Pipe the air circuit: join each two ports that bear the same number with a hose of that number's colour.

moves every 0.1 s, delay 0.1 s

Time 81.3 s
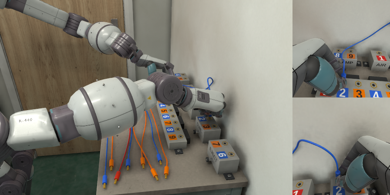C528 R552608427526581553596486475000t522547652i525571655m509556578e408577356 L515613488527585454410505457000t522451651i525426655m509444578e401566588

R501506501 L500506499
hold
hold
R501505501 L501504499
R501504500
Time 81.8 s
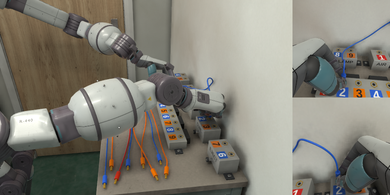C528 R552609427525581553596486475000t522546652i525571655m509556578e408577356 L515613487526585454410505457000t522451651i525426655m509444578e401567588

hold
hold
hold
R502501502t501510497i502490497 L501501499t501491497i501510497e503496500
R502499503t500501500i500500501 L502499499t501500500i500501500
R502497504500504500500t500499500i500501500 L504498499t500501500i500499500
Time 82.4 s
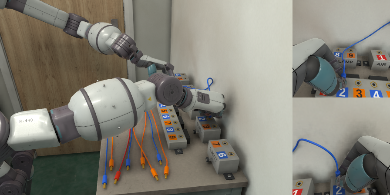C528 R552609428525581553596486475000t522546653i525572655m509556578e409577357 L515613487526585454410505457000t521451651i524425656m509444578e402566588

R502497504500508500500 L505498499
R501497504500507500500t501500499i500500499 L504499499t500500499i500499500
Rt502500500i500501500 Lt501500500
Rt503499500i499503500 Lt502500500i500498500
Rt503499500i499504500
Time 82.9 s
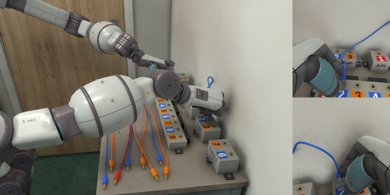C528 R553607429529581551594486468002t520542653i525573655m509556578e408579359 L517613487526585454410504457002t520456652i524424656m509444578e403565587

Rt503499499i499502499 Lt503499499
Rt501500500i500496500m499498515 L501501499t502503501i500507499m500502514
R501502502t500499500i500496500 L503501499t502504501
Rt499498501 Lm500501512
Ri501495500 L502501499i500505500
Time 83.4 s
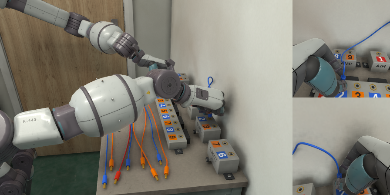C528 R553607429529581551594486468003t522540653i524573655m508554592e409580360 L517612487526585454410504457002t520459653i524428655m509446591e403565587

L500501499i500504500
R500501499i501495500 Lt501495499i500504498
R499502499t501507498i501496498m500500499 L499502500t502484496i502512495m500500497
R499503498t502518495i502487495m501500497 L498503500t503475492i504521491m500501496
R499505499t503527491i504479490m501499496 L498504501t503474491i504523490
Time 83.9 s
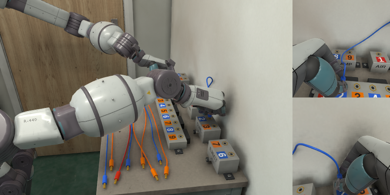C528 R553608429529581551594486468002t521540653i525569655m508554593e408580359 L517613487526585454410504457000t521459653i525431654m509446591e403566587

R500507499t503527490i504476489m500500496 L499507501t503475491i504525489m500500496
R500510500m500500496 L500510500m500500496
R501512499m500500496 L500513500i504525489m500500496
R502515500i502476489m500500496 L501515500m500500496
R502517500m500500496 L502517500
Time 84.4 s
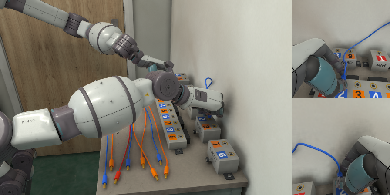C528 R552609429530581551594486468000t522543652i527569654m509554586e408580360 L516613487527585454410505457000t521457652i527431655m509446585e402567586

R502517500 L502517500m500500496
Rt502525491m500500496 L502517500
Lt504476491m500499497
hold
Rm500501498
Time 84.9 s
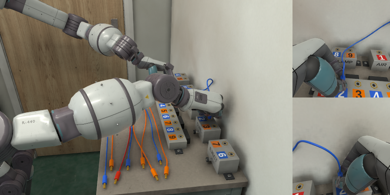C528 R553610429530581551594485468000t522543652i524570654m509554581e408581360 L517615487527584453410505457000t520457652i525431654m509445580e401567586

L502512499m500499499
R501508500 L501509499
R501504500 L501505499e502497501
R501500500 L501500499
R501498499 L501497500
R500499499 L501499500
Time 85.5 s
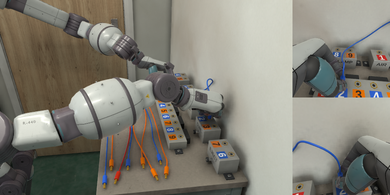C528 R553610429529581551594486468000t522543652i524570654m509555579e408581360 L517614487526585454410504457000t520457652i525431654m509444579e402566587

R500502499 L500502500
hold
hold
hold
hold
Rt502520494i503481493m500501499 Lt504481494i503519493
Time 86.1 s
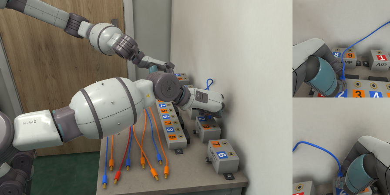C528 R553609429529581551594486468000t521542653i524570655m509556579e408581360 L517614487526585454410504457000t519458652i524431655m509444579e402566587

Rt501507498i501494498m500501500 L500502500t501494498i501506498
Rt500499500i500501500m500499500 Lt500501500i500499500
Rm500499501
Li500499500
Rt500500499i500501500 Lt501500500
Rt500498500i500502500 Lt500502500i499498500
Ri500502500 Lt500503500i499497500
Rt500498500 Li500497499
Rt499498500 Lt501501500i500497500m500500502
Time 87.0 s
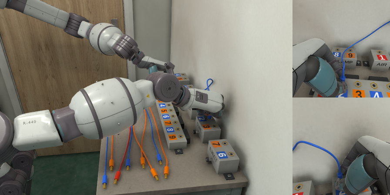C528 R553610428529581551594486468004t522539653i524573655m509555580e408581360 L517615487526585454410504457006t519462652i524427655m509444579e402566587

Rt499498500 Lt501499500i499497500m500502505
Rt499498500 Lt501499501m500503507
R499501500 L500500500t501499500m500501508
R498497498 L499496502t501499500i500499500
R496490495 L497489505t501500500m500500503
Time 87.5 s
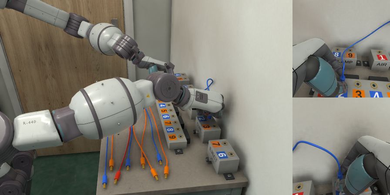C528 R552610428529581551594486468006t522538652i524573655m509555580e407580359 L517614487526585454410504457006t520461653i524423655m509446588e402566587

R492479488t499500500e496488483 L492478509m500500503
R486470483499500501500t500502500 L488469513501500501500e497483518
R479463476496499501500i499502500m500500502 L482462515504501502500m500500503e499476521
R472461475493498503500t500502501i499503500m500500505 L478460515507501503500m500499502e501472521
R467463472490498504500 L474462514509502505500e502472519
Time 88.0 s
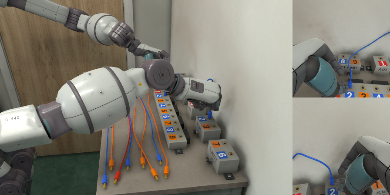C528 R544595419528584547594486469005t521539653i524575655m509555582e403572347 L510599494525587458410505457006t521461653i524423655m509446592e401558596

R464465472489498504500t500500501i500502500m500500509 L472465512510502506500e503471515
R460471472487498505500 L469470510512503506500e505472511
R457474472485497505500m500500506 L468474508514503506500e507473508
R456481473483496506500 L467480507516503507500e510475503
R457485475482496506500m500500502 L467485504518503508500e513476497
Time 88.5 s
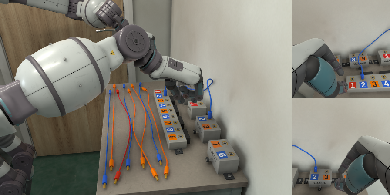C528 R523581405520594526596486476006t521539654i524577655m509554591e395555329 L494585500516596477408506462007t521461653i524423655m509446592e403545602

R459490477481496506500m500500502 L469490502519503509500e516477492
R461495479480496506500 L472494501519504508500
R464501482480497506500 L473499501519504508500
R466502484480497505500 L475501501519503507500
R468504485480496504500 L476504499519503507500
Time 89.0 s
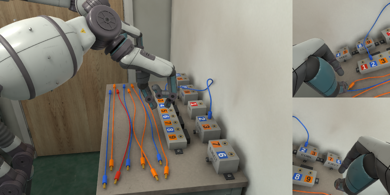C528 R504579394511599495598488486006t521539654i524577655m509554593e389543320 L479582502504600508405506469007t521461653i524423655m509446592e410536597

R469507485480496504500 L477506499520503507500e519487480
R470510486480497503500 L477509498520503506500e519487479
R470512487480497503500 L478511498520503506500e520481478
R471515487480496503500 L478515498519503505500e521476476
R472517488480496502500 L479515499519503505500e522472473
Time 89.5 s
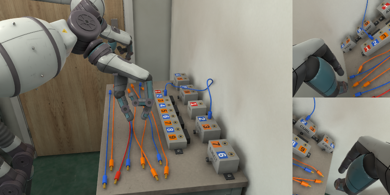C528 R488584386508592462599489496006t521539654i524577655m509554593e385538317 L468586503497592539403507476007t521461653i524423655m509446592e419528587

R471522488480497502500 L479519499519503505500e522475469
R471525488480497501500 L480522498520503505500e523473463
R472530487480497500500 L480528498520503504500e524469455
R473535487480497500500 L480532499519503503500e524470448
R474543488481497500500 L480540499518503503500e522481444
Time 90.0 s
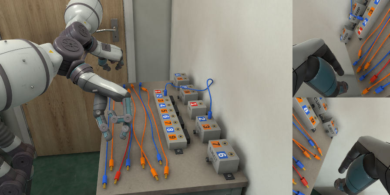C528 R474597378510574433599491505006t521539654i524577655m509554593e382541317 L457598505495573568402508483007t521461653i524423655m509446592e430514567

R476548490482497500500 L482545500517503503500e518496443
R483547493485497499500 L488544500514502502500e512508449
R489541496488498499500 L493539499511502501500e507514461
R495529498493499500500 L496529499506501501500e503514477
R497519500 L497519500e501511490
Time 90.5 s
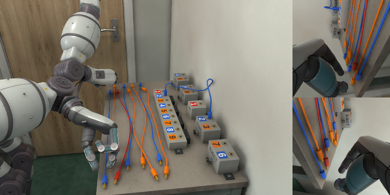C528 R467617374513556418599492511006t521539654i524577655m509554593e380552320 L451617506495556583401508489007t521461653i524423655m509446592e436517545

R500508500 L499508501
hold
hold
hold
R500500500
hold
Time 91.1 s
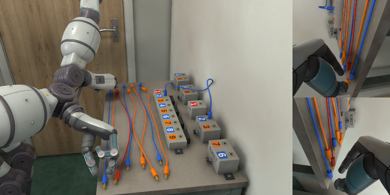C528 R467619374513556418599492511006t521539654i524577655m509554593e380553321 L451620506495556583401508489007t521461653i524423655m509446592e436518544

R500501500 L500501500
R500506500497501499500 L500506500503500501500
R501512500494501499500 L501512500506500501500e502507484
R501516501492501499500 L501515500507500501500e503507476
R501514500493501499500 L501513499507500501500e502503475
R500510501 L500509499
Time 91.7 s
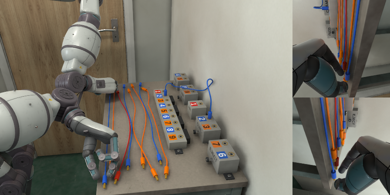C528 R467623374513549414599492510006t521539654i524577655m509554593e381560324 L452624506494549587401508489007t521461653i524423655m509446592e436521537

R500507501498501500500 L500507499502499500500
R499506501 L499506500
R499504500 L500505500500500500500
R500503499 L500503501
Li500502500
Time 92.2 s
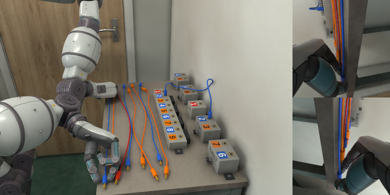C528 R467626374512547412599492509006t520540653i524577655m509554593e381562326 L452626506494547588401508489007t521461653i523422655m509446593e436522534

Lt501499500
Rt502499500
hold
R502502500t501504500i500497500 L501503501t501497501i501505500
R503503500i500496500 L503503501t501496500i501506500
R504503500t501505500 L504503502t500495500i501507500e499504506
R504503500t502506500i501495500 L505504502t500493499i501508499e499505507
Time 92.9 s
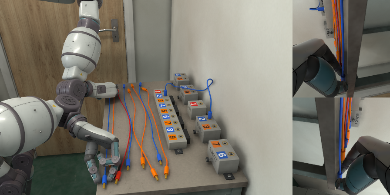C528 R467626374512546412599492509003t520542653i524575655m509554593e381562326 L452626506494546588401509489005t521460654i523424656m509446593e436523535

Rt502501500i501495500 L504504502i501508499e499504506
Ri501495500 Lt501499499i501508499
R503501499i501493500 L502502501t501497499i501506498
R502497499i501493499 L501498501t502491498i502510497m500500498
R502492500t502507498i501496498 L501492500t502486496i503514495m500501496e502489501
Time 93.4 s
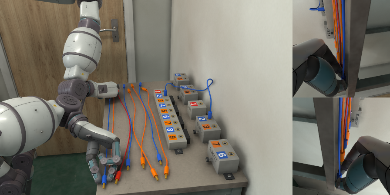C528 R468626374512546412599492509002t520540654i524571656m509554593e382562326 L453626506494547588401509489000t521458653i524429656m509446592e436523536

R501485502t501512497i501493497m500500497 L501486499t502486496e502483498
R500481503t501513497i501492497m500499496 L501481497m500500496e502479497
R499480503t500508498i501494498 L500479496m500500496e502480497
R499485502i501493498m500500496 L499485496m500500496e502485497
R500492502m500500496 L500492498m500500496
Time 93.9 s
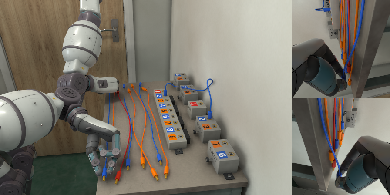C528 R468618375512547412599492509000t521543654i524571655m509554589e382559325 L453618505494547588401508489000t521456653i525429656m509446586e437514535

Rm500500496
Rm500500496 Lm500500496
hold
hold
Rm500501498 Lm500499498
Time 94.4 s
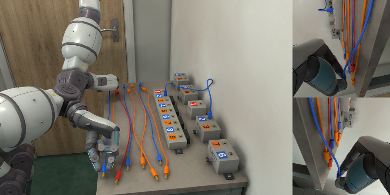C528 R468617376512547412599492509000t520543654i524571655m509554583e383559325 L454617505494547588401508489000t521456653i525429656m509446581e437514535

L500501500
hold
hold
R499501500
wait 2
R500494501501500500500 L500495500499500500500
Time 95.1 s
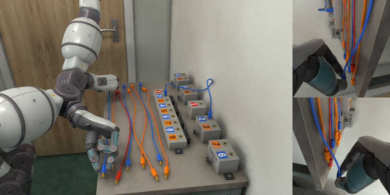C528 R468617376512547412599492509000t520543654i524571655m509555582e382559325 L453617505494547588401508489000t521456653i525429656m509445579e437514535

R501486502502500500500t501508498i501492497 L501487499498499500500t502485495i502516494m500499499
R502472505504501501500i501491497m500500499e505487496 L504473499496497500500t502484495i502517494e499478512
R503462508507502501500m500501498e507485496 L507462498493495500500e498470517
R509451511510504501500t501509497e510485498 L516451498490493499500e496463525
R513449514513505502500t501511497i502489497m500500498e513489501 L522449498487491498500t503484495e494465530
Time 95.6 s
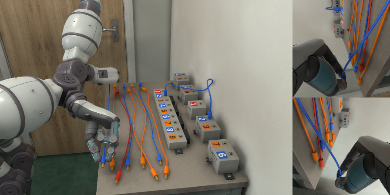C528 R469605378510553416599492507000t520543654i524571655m509556580e385553323 L455605504490553584402507484000t520456653i525430655m509444578e436503542

R517451516515506501500t501512496i502488496m500500499e516493505 L529452499486488497500e493471531
R519459516516507501500t501514496i502486495e517497507 L532460500485487497500e493479529
R521467514516507501500t502515496i502485495 L533468501485487496500e493481524
R522472512516506500500t503517495i503484494 L533473501485487495500e493481520
R520478512517506499500t503512497i502489496m500500499 L532478501484488494500e493488519
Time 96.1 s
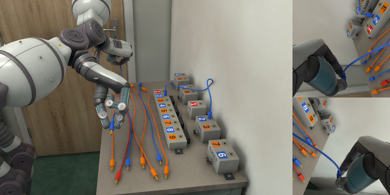C528 R477585386501574432600494495000t519543653i524570655m509556579e393551326 L470585503478573565408506462000t520456653i525430655m509444578e433490555

R519482512517506499500t503508498i501492497 L531481501484489493500e494496521
R520483511517505499500i501493498 L531484502484489491500e494500521
R521487511518505498500 L532488502484490491500e494503520
R522488510519505497500 L533489502484491490500e494503519
R521492510519504497500 L533492502484492490500e494506519
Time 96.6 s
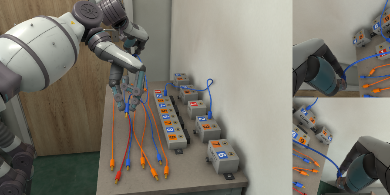C528 R487576393498591458598495483000t520543653i524571655m509556578e397554330 L486577501479590537417504444000t520456653i525430655m509444578e430490565

R521495511519503497500i501491497 L533495502484493489500e494509519
R522495511519503496500t503510497i501489496 L534495502484493488500e494509518
R522499511520502496500t503509498i501491497 L535498502484494487500e494511517
R523503512520502496500t503510497i502490497 L535502501484495487500e495515517
R525504512520501496500t503512497i502488496 L537503501485497486500e494516516
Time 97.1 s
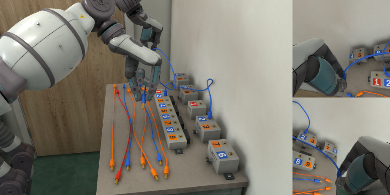C528 R498575400501600491597496477000t520543653i524570655m509556578e396559332 L504575501494599509425501433000t520456653i525430655m509444578e427495573

R525508514520501496500t503514496i502487496 L539507501484498486500e495519515
R527512515521500495500t503515496i502485495 L542512501484499485500e495522513
R528520517521499495500t504516495i503484494 L544518501484500486500e496528511
R530527518520499495500 L546524499485501486500e498533506
R530536519518499495500 L547530499486501486500e499536501
